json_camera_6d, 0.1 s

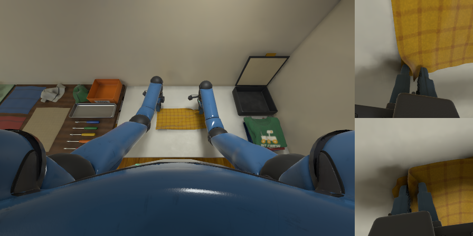R 175 -50 891, 2 63 78, 11 77 -62, 16. L -143 -69 902, -6 70 71, -20 69 -70, 16. Base. Head 0 63. Camera 796, 0 -45 -89
{"right": {"position": [0.175, -0.050, 0.891], "rotation": [0.994, -0.097, 0.055, 0.110, 0.774, -0.624], "gripper": 0.016}, "left": {"position": [-0.143, -0.069, 0.902], "rotation": [0.977, 0.188, -0.101, -0.204, 0.685, -0.699], "gripper": 0.016}, "base": [0.000, 0.000, 0.000], "head": [0.003, 1.098]}

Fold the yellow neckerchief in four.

{"right": {"position": [0.175, -0.059, 0.896], "rotation": [0.994, -0.097, 0.055, 0.110, 0.774, -0.623], "gripper": 0.016}, "left": {"position": [-0.144, -0.076, 0.906], "rotation": [0.977, 0.185, -0.106, -0.207, 0.698, -0.686], "gripper": 0.016}, "base": [0.000, 0.000, 0.000], "head": [0.003, 1.098]}
